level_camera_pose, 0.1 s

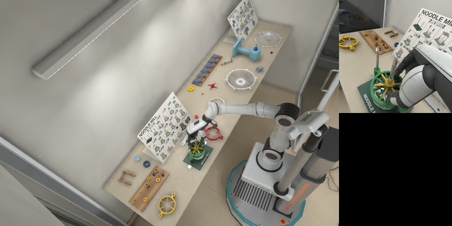R -45 1406 757, -4 91 -40, -100 -4 1, 28, tips 21 31 177, 21 99 178, 9 63 99, -14 56 90, -31 58 81. Base. Camera 1527, -13 80 59, 99 16 0
R489851439496591460400496501028t500500500i500500500m500500500r500500500l500500500 B500500500

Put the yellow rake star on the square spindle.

R489851439496591460400496501025t500502500i500499500m500500502r500500503l500500501
